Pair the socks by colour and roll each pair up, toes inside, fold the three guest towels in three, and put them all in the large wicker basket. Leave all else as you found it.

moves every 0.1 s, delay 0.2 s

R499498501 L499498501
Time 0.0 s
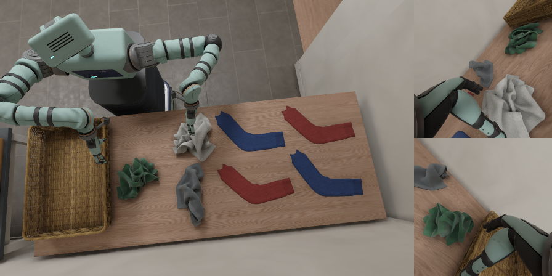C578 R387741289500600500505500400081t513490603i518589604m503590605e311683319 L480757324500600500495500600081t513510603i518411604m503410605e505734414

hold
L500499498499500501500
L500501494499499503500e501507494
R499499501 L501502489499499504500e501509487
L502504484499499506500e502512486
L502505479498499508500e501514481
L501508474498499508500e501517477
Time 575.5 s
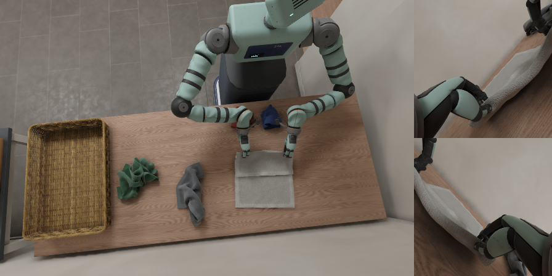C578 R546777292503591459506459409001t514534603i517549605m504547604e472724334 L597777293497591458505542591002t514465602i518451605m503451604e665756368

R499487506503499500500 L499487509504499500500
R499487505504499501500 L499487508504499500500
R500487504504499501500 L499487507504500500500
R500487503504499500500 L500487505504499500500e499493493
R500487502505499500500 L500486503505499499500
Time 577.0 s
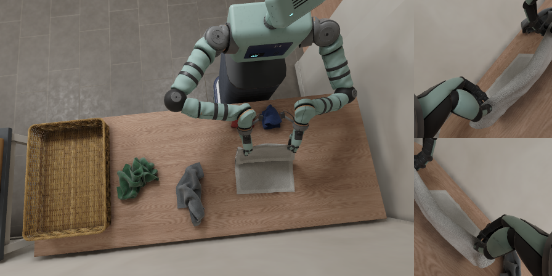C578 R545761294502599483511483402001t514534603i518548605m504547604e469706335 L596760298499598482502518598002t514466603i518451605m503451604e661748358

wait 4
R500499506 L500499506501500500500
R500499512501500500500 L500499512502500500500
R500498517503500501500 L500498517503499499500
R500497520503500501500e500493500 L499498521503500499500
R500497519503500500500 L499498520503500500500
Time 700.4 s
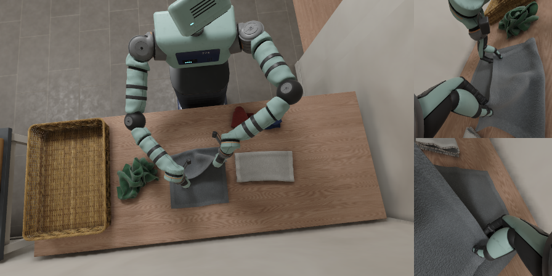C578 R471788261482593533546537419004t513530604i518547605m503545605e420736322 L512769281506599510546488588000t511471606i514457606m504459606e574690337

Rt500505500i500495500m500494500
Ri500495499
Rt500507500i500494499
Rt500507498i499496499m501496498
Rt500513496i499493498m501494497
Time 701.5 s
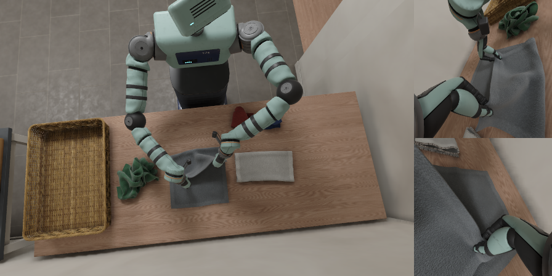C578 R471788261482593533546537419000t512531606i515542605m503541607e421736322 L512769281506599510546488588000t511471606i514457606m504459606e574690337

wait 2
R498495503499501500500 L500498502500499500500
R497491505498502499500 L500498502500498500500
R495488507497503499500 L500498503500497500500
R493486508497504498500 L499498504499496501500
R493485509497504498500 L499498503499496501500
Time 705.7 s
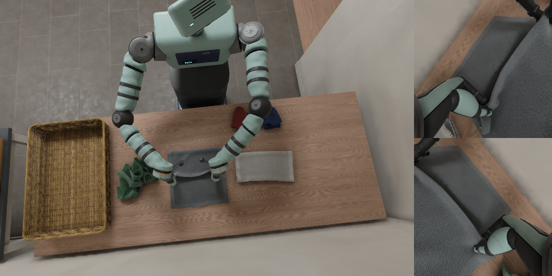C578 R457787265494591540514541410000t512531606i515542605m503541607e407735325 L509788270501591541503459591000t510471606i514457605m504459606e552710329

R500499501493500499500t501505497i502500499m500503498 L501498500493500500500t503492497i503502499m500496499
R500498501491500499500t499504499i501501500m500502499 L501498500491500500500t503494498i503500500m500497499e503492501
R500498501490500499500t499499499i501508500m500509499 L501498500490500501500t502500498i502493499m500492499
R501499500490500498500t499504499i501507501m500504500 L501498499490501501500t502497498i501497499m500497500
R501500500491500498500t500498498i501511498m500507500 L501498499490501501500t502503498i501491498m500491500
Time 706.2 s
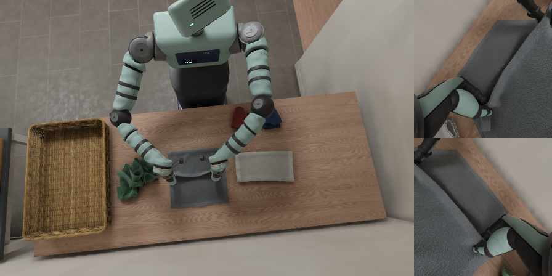C578 R457788264495596528515529405000t513530606i517542605m503543605e402736327 L509788269501596529503471596002t512470606i517455606m504456605e554706330

R501498499490500499500t500500499i500503499m500501500 L502498498490500500500t501502499i500495499m500497500
R501498499490500499500t500494500i500505500m500506500 L501498496490499500500t500508500i500492500m500493500
R500498499490500498500t500496501i500501501m500503500 L500498496490500501500t499505501i500497501m500497500
R500498499490500498500t500491500i500507500m500508500 L500498497490500501500t499509501i500493501m500492500
R501497500490500499500t500497500i500501500m500502500 L500498497490500500500t500504501i500497501m500496501
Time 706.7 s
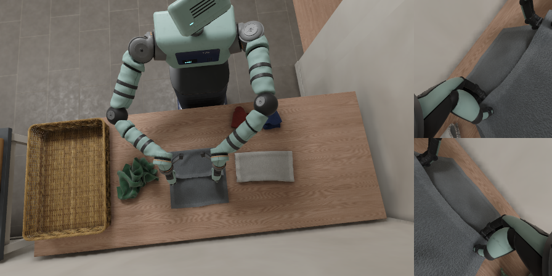C578 R457788262498599510515510402010t513529604i518552605m503551605e397739331 L509787266501599510504490599014t513474604i518446604m504447605e556702330

R501496501492500499500t500493500i500506500m500506500 L501496498491500500500t500507500i500494500m500493500e499498500
R501493500493500499500t500498500i500501500m500501500 L501493501493500500500t500502500i500499500m500498500e500496500
R500486500494500499500t500493500i500507500m500507500 L501486503494500500500t500506500i500495500m500495500e503492501
R500479501495500499500t500499500i500501500m500501500 L501480505495500501500t500502500i500499500m500499500
R501475502495500500500t500494500i500506500m500506500 L501476506495500501500t500505500i500495500m500495500
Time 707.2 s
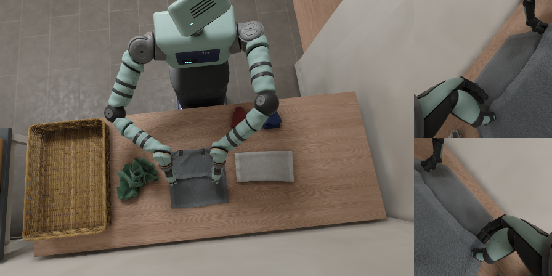C578 R457786261501600494515494401023t512521605i518557605m503557605e394741333 L509786264500600494504506600028t512481605i518440605m504440605e557699331

R501475502496500500500t500499500i500501500m500501500 L501476507496500500500t500502500i500498500m500499500
R500482502497500500500t500494500i500507500m500506500 L500482508497500500500t500504500i500496500m500496500
R501490502497500499500t500499500i500501500m500501500 L500490509497500500500t500502500i500498500m500498500
R501495505497499499500t500495500i500505500m500505500 L500496510t500503500i500497500m500497500
R501498510498499500500t500498500i500501500m500501500 L501498513498501500500
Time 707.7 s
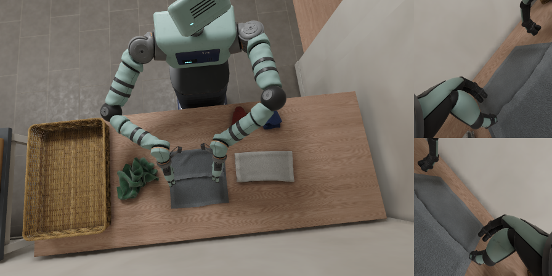C578 R457775261502599486515486402034t512516605i518563606m503563606e391738334 L509775267499599486504514599037t512486605i518436605m504436605e561693332

R500499515498499500500t500496500i500503500m500503500 L500499517497502500500
R501499520498498500500t501498500 L500499520498502500500m500499500e506498502
R501499524498497500500 L500499523498502500500e505497502
R500499527498497499500t500499500m500501500 L499500526498503500500e507499502
R501501530498496499500t500499500 L499501528499503500500e508500502
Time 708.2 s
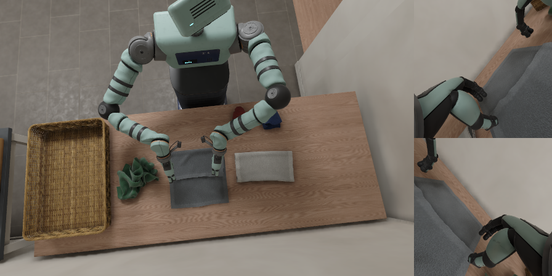C578 R458775268503598481518481403041t513512605i518566605m503566606e386740338 L509775275499598482506518598042t512488605i518433605m504433605e565691334

R501502533499496500500 L500502529499503500500e509502502
R501502536500496500500 L499502532499504500500e509502502
R501503537500496500500 L499502533500504500500e508502502
R502502532500496500500 L499502528500503500500e505502501
R501501524500497500500 L500502520500502500500e502502500
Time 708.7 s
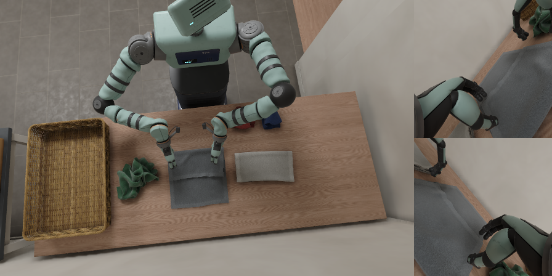C578 R458776286506598479525478406043t513512605i518567605m503567606e379741346 L508776291498598479513521597042t512488605i518433605m504433605e570692335

R501501512 L500501510
L500499503
R501498501
hold
R500499501 L501499502
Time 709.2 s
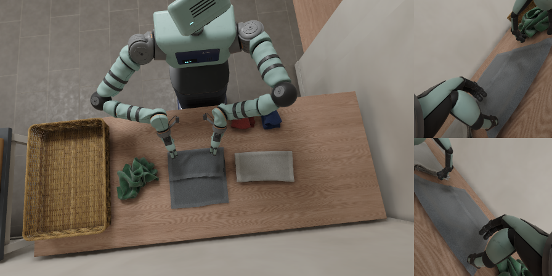C578 R458777294506598479528478407043t513512605i518567605m503567606e377742348 L507777298497598479515521597042t512488605i518433605m504433605e570692335

R500502501 L501502502
R500505501 L501506501
R500509500 L501510501500501501500
R500512500501500501500 L502513502
R501512501 L501513502
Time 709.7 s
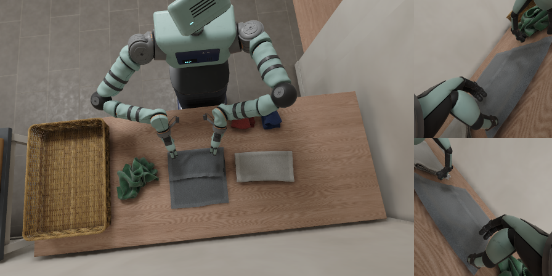C578 R458779294506598479528478407043t513512605i518567605m503567606e377744349 L508779299497598479516521597042t512488605i518433605m504433605e571695335

R501512501t500501500i499499500m500499500 L500513502t501499500i500501500
R500512501501500500500 L500512501501500500500m500501500e495509497
R500511501t500503500i500497500m500497500 L501511501t500497500i500503500m500503500e496506498
R500509501501500501500t500505500 L501509501501500500500t500496500m500502500
R501507501501500501500t500502500m500497500 L500507501t500498500m500502500
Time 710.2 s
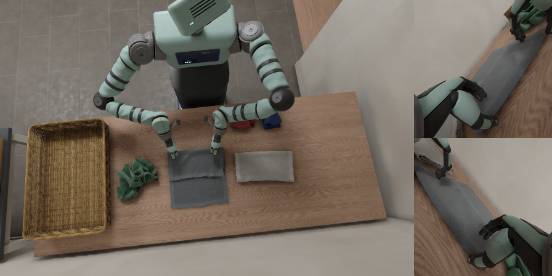C578 R458787294506598481528480406041t513512605i517566605m503566606e378747350 L508787299496598480516520597041t513487605i518434605m504433605e570701333

R501504501t500502500i500498500 L500504501501500500500t500498500i500502500
R501500500t500507499i500494499m500497499 L501500500t500493499i499505499m500503499
R501499499t500501500i500499500m500499500 L501499499t500496500i500504500m500505500
R501499499499500500500t500505499i500496499m500497499 L500499499499500500500t500496500m500502500
R501499499t500501500i500499500m500498500 L500499499498500500500t500500501m500501500
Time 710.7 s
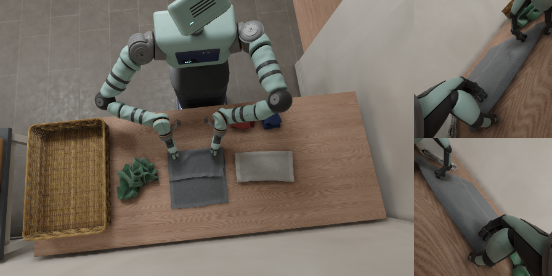C578 R458790294505598482528482406031t513518604i518561605m503562605e379748350 L508790299496598482516519597032t513482604i518439605m504437605e569703333

R501499498498500499500t500504500i500496500m500495500 L500499498498500500500t500496500i500504500m500505500
L500499498498500500500i500504500
R501498500497500499500t500503500i500496500m500496500 L500499499497500501500t500494500i500505500
R501498500496500499500t500504500i500496500m500495500 L500499500496500501500i500504500m500505500
R501498500494500498500i500496500m500495500 L500499501494500501500t500495498i500503499m500502499
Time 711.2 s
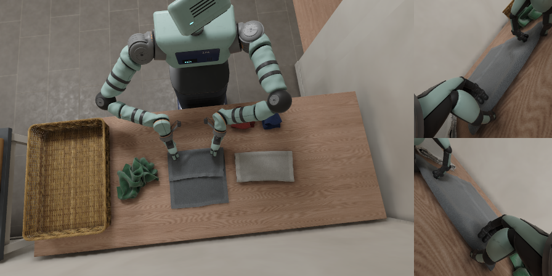C578 R458791292506598480528479406023t513521604i518557605m503558605e379749351 L508791297496598478516522596022t513478605i518443605m504442605e569704333

R501499500493500498500t500504500i500496500m500495500 L500499501493500501500t501489497i499507498m500505499
R501499500492500498500t500504500i500496500m500495500 L500499500492500501500t501484495i499511497m500506498
R500499500491500498500i500496500e498506507 L500499500491500502500e507519502
R500499501490500497500t499504500i500496500m500495500 L500499501490500502500e511525504
R501499502489500497500t499504500i500496500 L501499501488500502500t500491497i500507498m500503499e512529506
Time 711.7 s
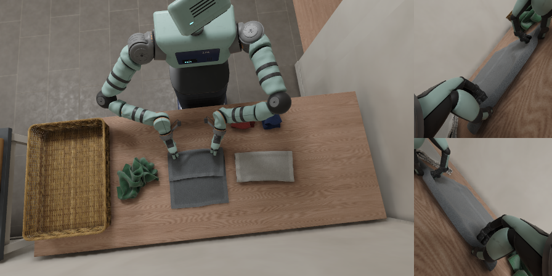C578 R458790291510594467527466410012t513526604i518552605m503551605e378752355 L507791296494594466516534593004t514467602i517451604m504448604e572711334

R501499501489500497500t500504500i500495500m500495500 L501499502488500503500e511530508
R500499501490500497500t500504500i500495500m500495500 L501500502490500502500t500491496m500504499
R500500501492500498500t500505500i500495500m500494500 L501500501492500501500t500490496i500508497
Rt500505500i500494500m500494500
Ri500493499m501493499
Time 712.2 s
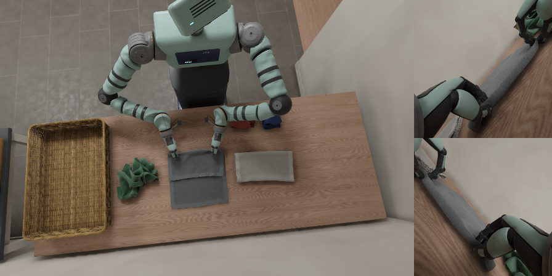C578 R459790291515586450525448418003t513530605i518546606m503546606e378757361 L508791296491586449514552584003t514466602i518451604m503449604e576724337

Rt500502499i500493498 Lm500504499
Rt500511497i499493498m501494497
Rt501518494i498489496m501492496
Rt501523492i497487495m501491495
hold
hold
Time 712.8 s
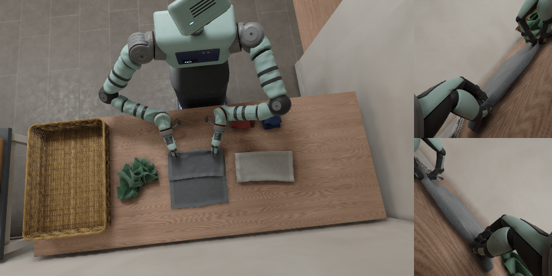C578 R458790291515584448525446419001t513530606i518543606m504543607e378758361 L507791296491584447514554583003t514466603i518451604m503450605e576724337

Rm499491495
hold
R500499501
R500496500501500500500 L500496501501500500500
R500492500503500500500 L500492501502500500500
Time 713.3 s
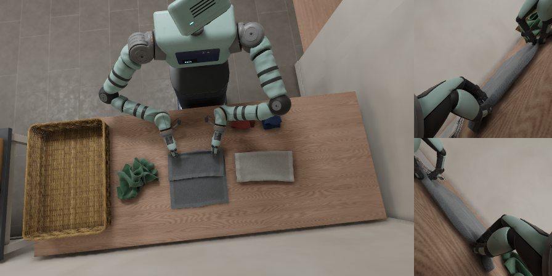C578 R459790291515584449525446419000t512530606i514543606m503543607e378758361 L507791296491584447514554583003t514466603i518451604m503450605e576724337

R500488500504500501500 L501487501504500500500
R500485500504500501500 L501484500505501499500
R500484500505499501500 L501484500505501499500
R500484500505500502500 L500484501505500499500e500479498
R500484501505500502500 L501484501505500499500i499508497
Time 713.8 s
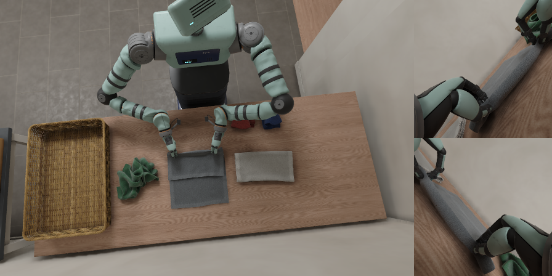C578 R458786291514588454525452416000t512530606i514543605m503542607e377753358 L508785296491588453515548586003t514466603i518451604m503450605e578717336

R500484502505499502500 L500484502505501499500t500489496
R500484503505499501500e498485488 L500484503505501499500
R500484503505499501500e498485489 L501484504505501499500
R500484504505499502500e499486491 L501484505505501499500i500509497m500504498
R500484505505499502500i502487495 L500484505505501499500
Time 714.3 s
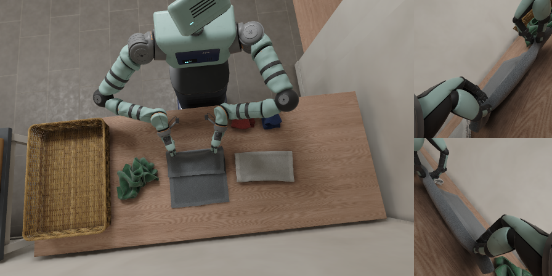C578 R458778291512592463528461412000t512530606i514543605m503542606e375746352 L507778297492592462517539590003t514466603i517452604m503450605e579707336

R500484505505499502500 L500485506505501499500
R500485506505499501500 L500485507505501499500
R500485506504499501500 L500485507505502499500e500481503
R500485506504498502500 L500485506505502499500
R499486506505498502500 L500486507505502499500
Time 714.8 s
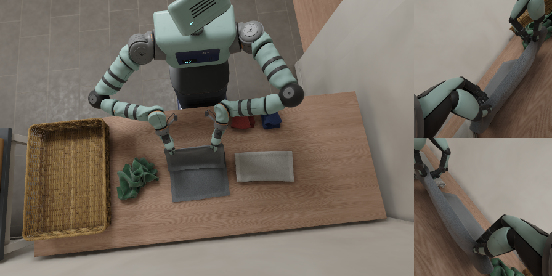C578 R458770294510595472530470409000t512530606i514543605m503542606e375739349 L507770300493595471520530593003t514467603i518452604m503450604e579696338

R499486507505499502500 L500486508504502499500
R500486509504499502500 L500487509504502499500
R499487509504499501500 L500487509505502498500
R499489507504499501500 L500489508504502499500
R500492505503499501500 L500492506503501499500
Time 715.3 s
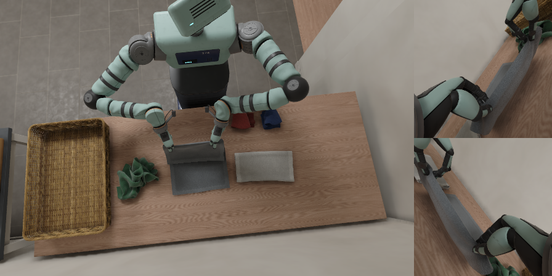C578 R457763298507598480534479408000t512530606i514543605m503542606e374732346 L507763304494598480524521595003t514467603i518452604m503451604e580688340

hold
L501498502
hold
hold
R500498502
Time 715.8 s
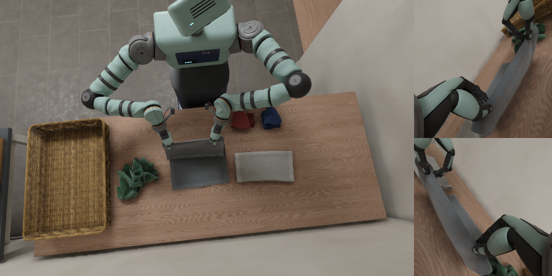C578 R457761299507598484535482408000t512529606i514543605m503542606e374730345 L507761306496599483525517595003t514467603i518452604m503451604e580686341

hold
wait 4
R501497497502500501500 L501498497502500500500
R502496492504501502500 L502497493504499499500
R503495487505501503500 L503497488505498498500
R504495484506501503500 L503497485507498498500e493491500
